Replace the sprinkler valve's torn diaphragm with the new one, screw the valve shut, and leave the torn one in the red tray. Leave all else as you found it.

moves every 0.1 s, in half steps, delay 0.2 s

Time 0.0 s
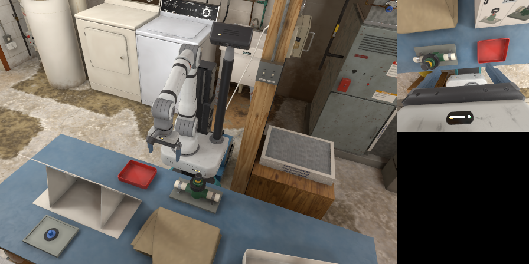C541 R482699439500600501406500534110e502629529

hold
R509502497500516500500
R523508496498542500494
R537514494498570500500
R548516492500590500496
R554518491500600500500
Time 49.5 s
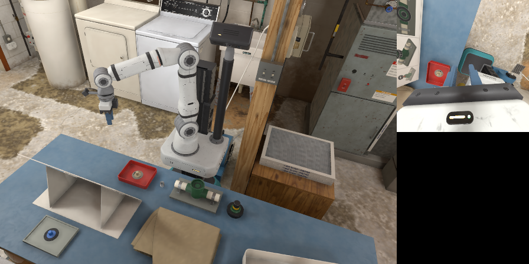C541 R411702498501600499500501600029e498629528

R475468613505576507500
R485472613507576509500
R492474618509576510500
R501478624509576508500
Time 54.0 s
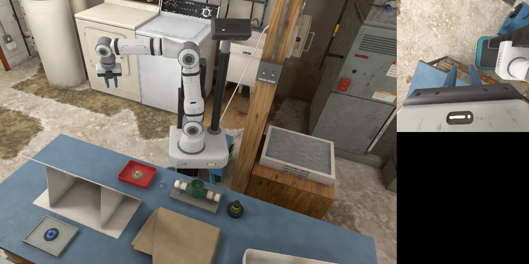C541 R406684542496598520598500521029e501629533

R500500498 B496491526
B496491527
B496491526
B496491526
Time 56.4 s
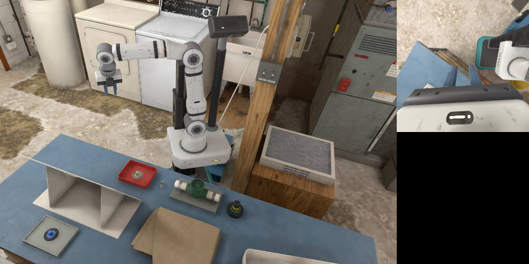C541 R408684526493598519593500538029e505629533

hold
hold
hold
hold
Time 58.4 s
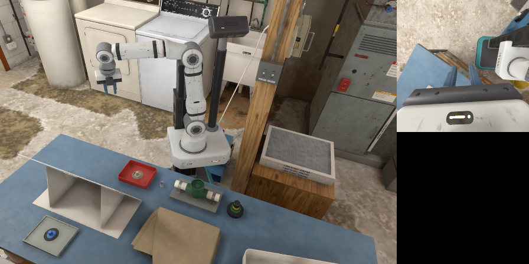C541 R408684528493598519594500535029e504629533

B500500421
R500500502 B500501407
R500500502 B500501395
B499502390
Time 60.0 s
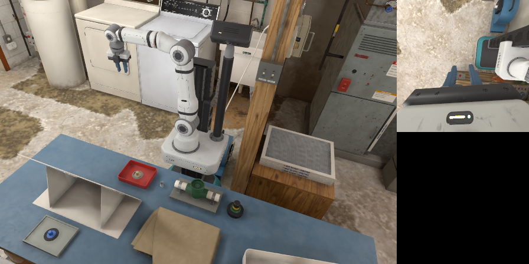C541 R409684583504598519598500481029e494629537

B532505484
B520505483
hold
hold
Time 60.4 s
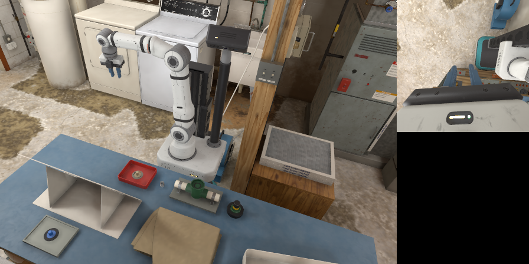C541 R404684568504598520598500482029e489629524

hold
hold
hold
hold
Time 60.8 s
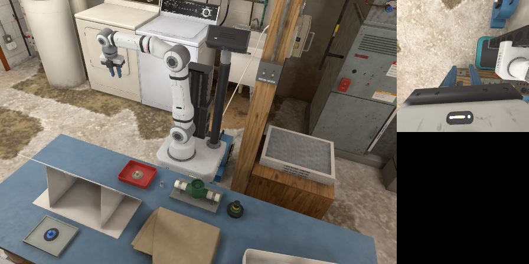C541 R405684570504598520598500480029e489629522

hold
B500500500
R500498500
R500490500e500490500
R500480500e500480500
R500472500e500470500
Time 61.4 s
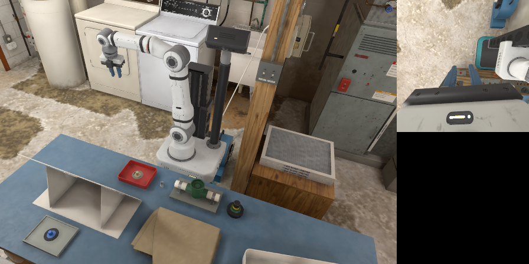C541 R405684570504598520598500479029e488629522

R500464500e500464500
R500454500e500458500
R500446500e500456500
R500450500e500456500
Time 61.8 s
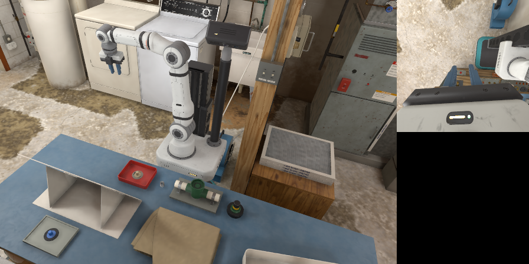C541 R405679570504598520598500479029e488624522

R500452500e500456500
R500456500e500456500
R500456500e500456500
R500456500e500456500
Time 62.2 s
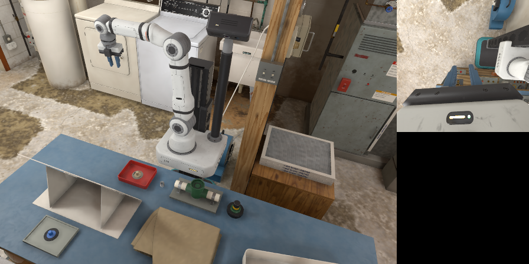C541 R405668570504598520598500479029e488615522

R500454500e500456500
R500458500e500456500
R500458500e500456500
R500458500e500456500
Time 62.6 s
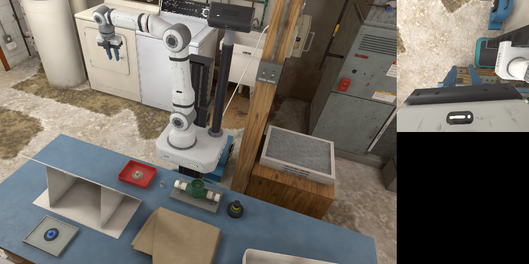C541 R405659570504598520598500479029e488606522

R500456500e500456500
R500454500e500456500
R500456500e500456500
R500456500e500456500
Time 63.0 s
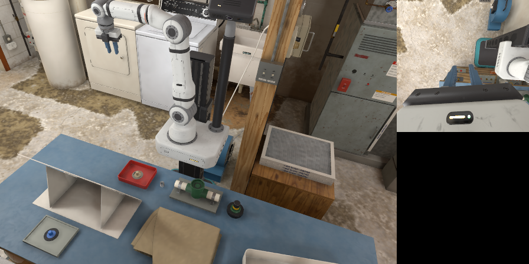C541 R405650570504598520598500479029e488596522

R500456500e500456500
R500456500e500456500
R500458498e500456500
R500456498e500456500
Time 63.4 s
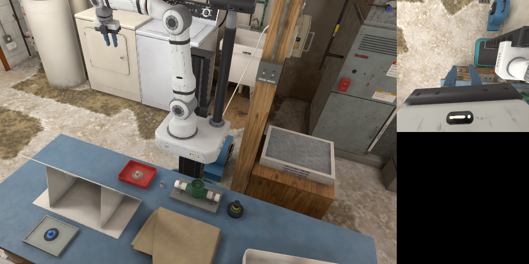C541 R405640570504598520598500479029e488587522

R500456500e500456500
R500456500e500456500
R500456500e500456500
R500456500e500456500
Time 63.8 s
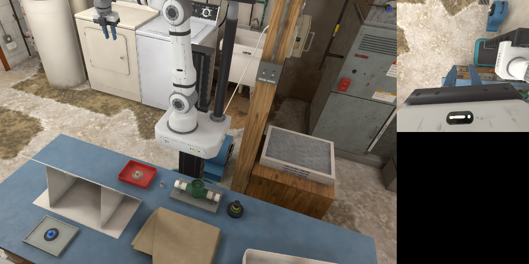C541 R405631570504598520598500479029e488578522

R500460500e500456500
R500468500e500456500
R500476500e500466500
R500486500e500482500
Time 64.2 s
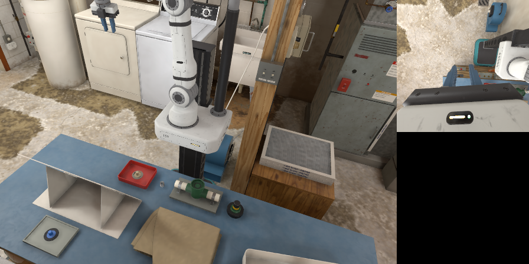C541 R405623570504598520598500479029e488569522

hold
hold
R494504485500496500500
R488510465498490502500
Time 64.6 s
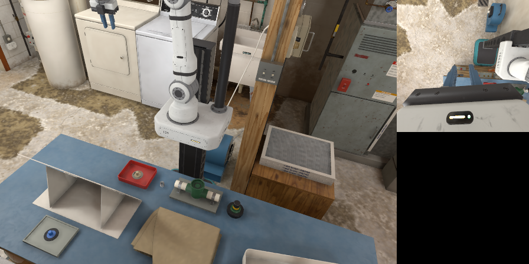C541 R405620570504598520598500479029e488564522

R476520437498482502500
R468528413496474501500
R461536392494468499500
R457538381494466499500
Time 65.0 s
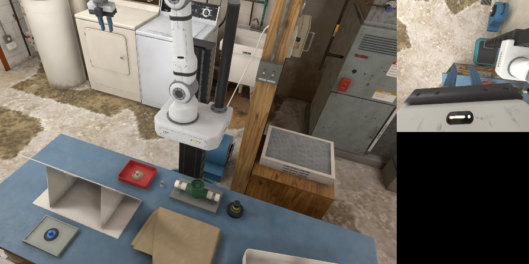C541 R402622564502598519599500486029e489564521

R454542375494464499500
R455542373492464501500
R457542373492464501500
R459542373492464499500
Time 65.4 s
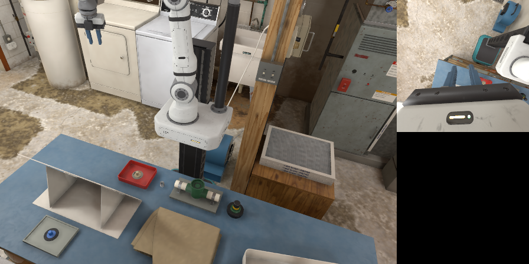C541 R394630540499599516600499510029e487564520

R460542374492462499500
R463542372492462497500
R467540371492464497500
R471540369492464497500
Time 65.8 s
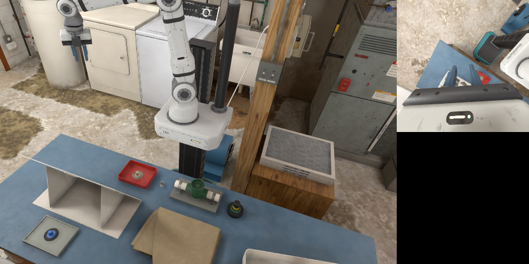C541 R385639514496599511594500535029e479566517

R476540368492464497500
R480540367494466497500
R484540367496472499500
R486538366496478499500
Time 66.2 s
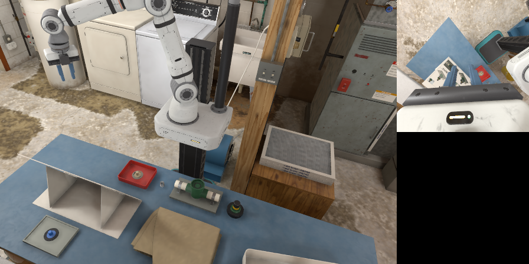C541 R379647487497600506581499558029e468569510

R492536367496480499500
R494538367496480499500
R498538366498480500500
R502536367498480498500
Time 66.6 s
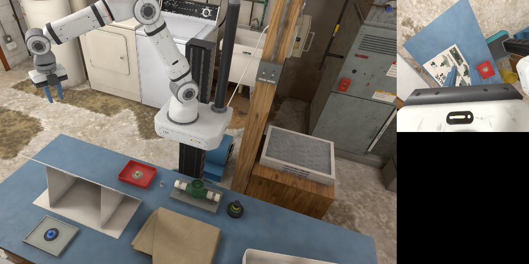C541 R376655460497600503570500572029e459574499

R507536365498480498500
R508536368496480499500
R510536366496480499500
R510534368498480498500
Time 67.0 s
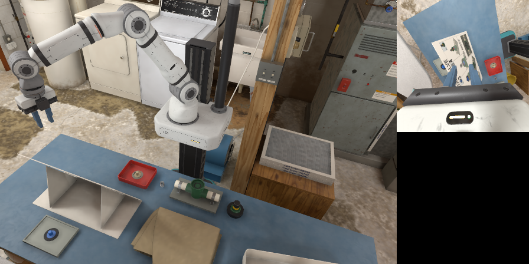C541 R376663432498600503559499581029e451582485

R510536368498480498500
R510542370498480500500
R510554380498480500500
R508568394498480498500
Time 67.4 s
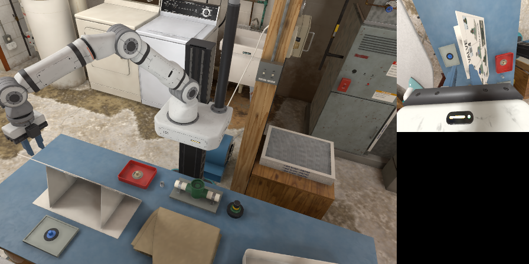C541 R378670405499600501547499588029e445595468

R503582419498486498500
R501592445498494500500
R501596470
R501600484
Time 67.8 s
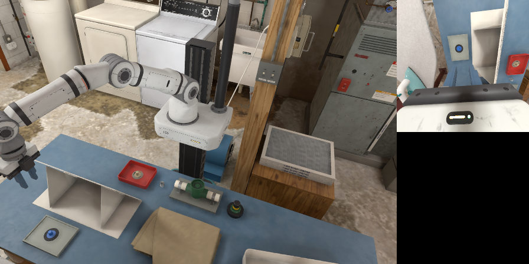C541 R380684383500600501535499594029e440614453

R499602494
R500602498
R500602500
R500602500
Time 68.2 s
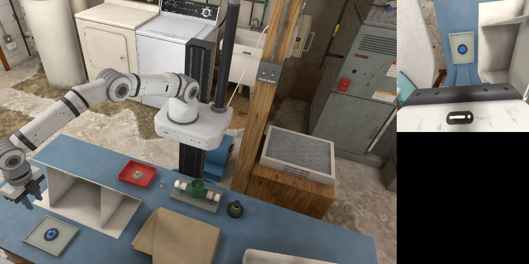C541 R380705378500600501534499594029e438625448

R500600500
R500594500
R500574500
R500550502
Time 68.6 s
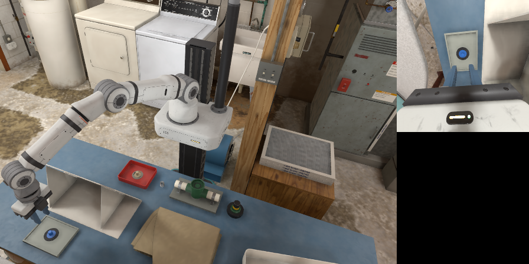C541 R380726378500600501534499594029e436634445

R500528500
R500514500
R500506500
hold
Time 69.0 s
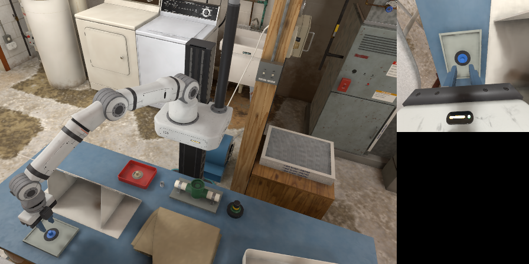C541 R380738378500600500534500594029e435641444

hold
hold
hold
R498512502
R496526501
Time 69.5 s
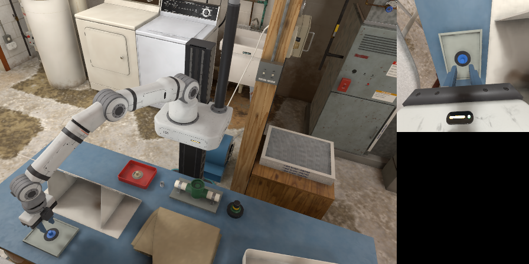C541 R380739378500600500534500594029e435641444

R496542501
R496548501
R498544502
R498530500
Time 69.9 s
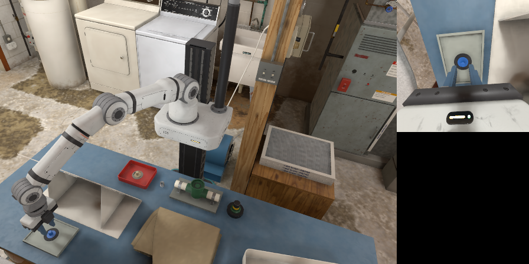C541 R380745379500600500534500594029e434645443

R500518500
R502510500
R500504500
hold
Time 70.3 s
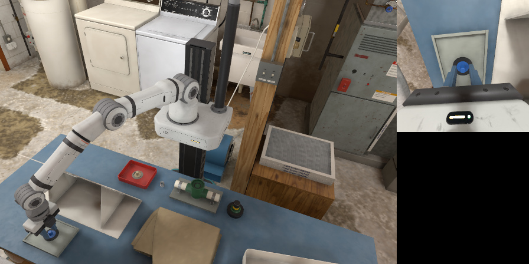C541 R379751379500600500534500594029e433651443

hold
R500498500500500500471
hold
hold
hold
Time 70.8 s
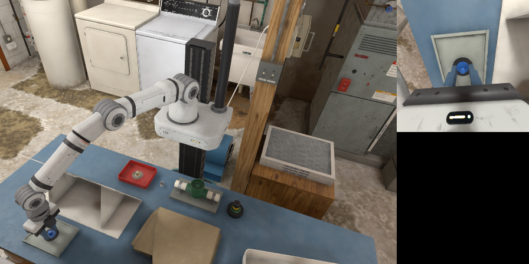C541 R379751379500600500534500594029e433651443

hold
hold
hold
hold
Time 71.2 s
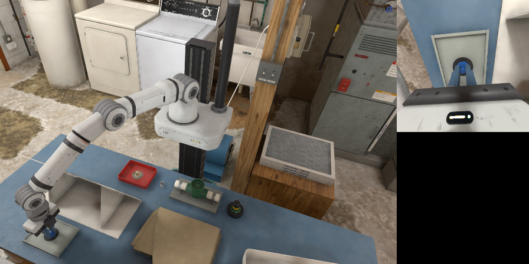C541 R379751379500600500534500594013e433651443

R500494500
R500486500
R500476502
R502466502
R502438502
R502408500
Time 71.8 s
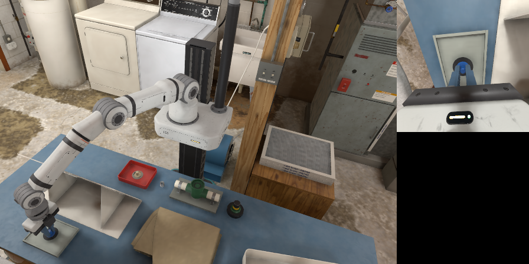C541 R379749379500600500534500594013e433649443

R500386500
R500380500
R500378500
R502380502
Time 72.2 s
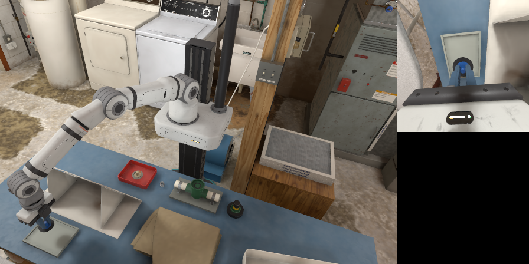C541 R379732379500600500534500594013e435638445

R502380502
R502380502
R504380503
R513382506500498500500
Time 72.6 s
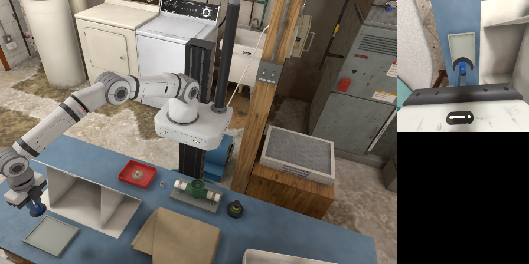C541 R379707379500600500534500594013e438625448

R536392516500490500500
R560406528500480500500
R588436543500464500500
R609464553502452500500
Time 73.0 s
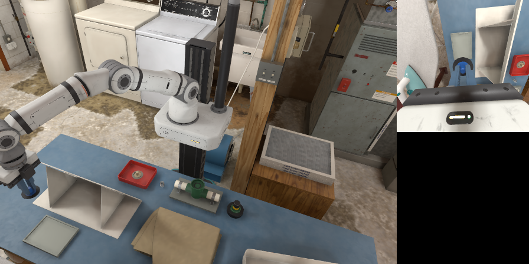C541 R382683380500600500532500595013e442614452

R620486557502448500500
R622496557502450498500
R622502557500452498500
R622506557500450498500
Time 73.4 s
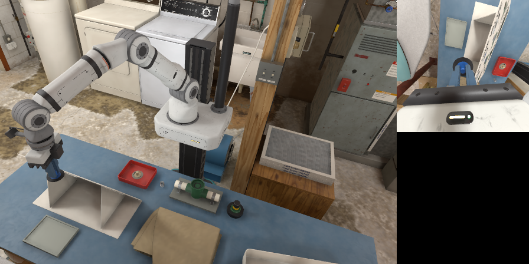C541 R403673390499600500502500600013e457591463

R623514555502450500500
R623522551502450500500
R620532547500454498500
R619538542500460498500
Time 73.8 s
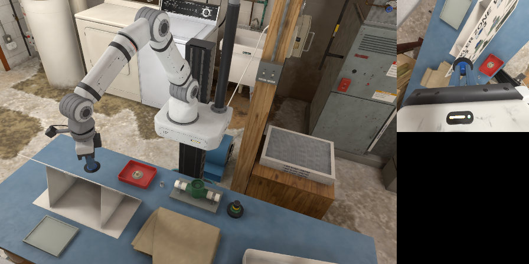C541 R429675401499600500466500594013e472577475

R615548538500464498500
R612554535500466500500
R608562532500468498500
R607566528500468498500
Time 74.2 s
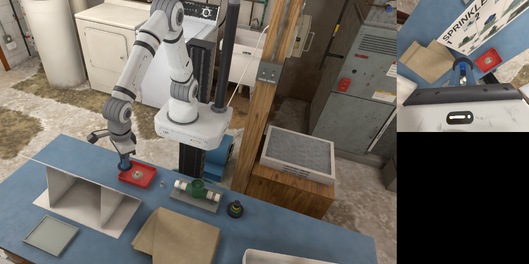C541 R454683410499600500440500580013e483572482

R605568526500468498500
R605570526500468500500
R607570528500468500500
R605570528500468498500
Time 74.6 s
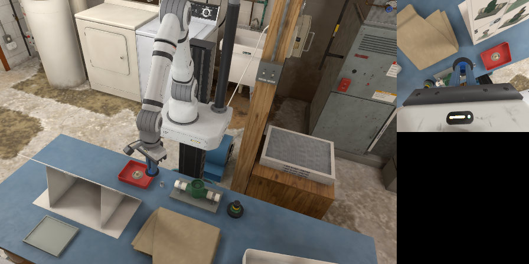C541 R476696416500600500423500564013e490571481

R595564524500470498500
R584556520500474498500
R564540515500482498500
R543526511500488500500
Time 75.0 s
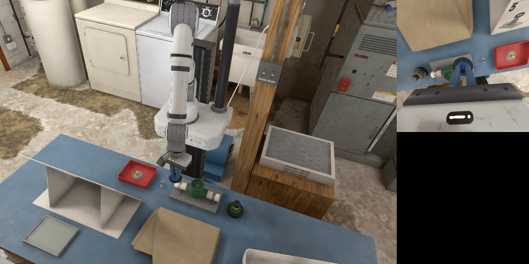C541 R497711422499600500410499544013e497574474

R523516506500494500500
R512508502500496500500
R506502501
R502500500
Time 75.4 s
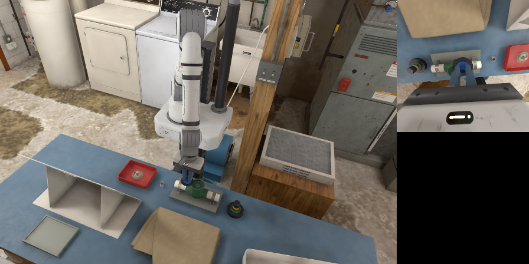C541 R507717424499600500406499535013e503577470

hold
hold
R511506510
R525514520
